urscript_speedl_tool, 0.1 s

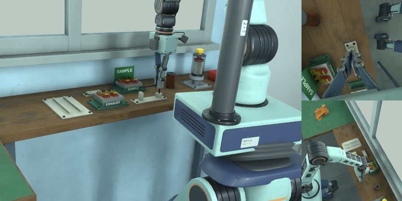R 64 393 1265, 0 100 0, 57 0 -82, 4. Camera 454, 3 35 94, 100 -8 0

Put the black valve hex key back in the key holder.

speedl(in_tool([-0.001, 0.000, 0.042, 0.00, 0.00, 0.00]), a=5)
rq_move(255)
